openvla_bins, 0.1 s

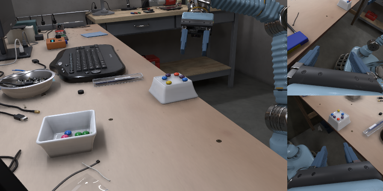R 149 -137 794, -19 90 -39, -97 -11 20, 52. L 344 81 320, -46 32 82, 73 -39 56, 94. Camera 1165, -6 -92 -39

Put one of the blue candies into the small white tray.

118 128 115 135 132 125 88 128 128 128 128 128 128 255
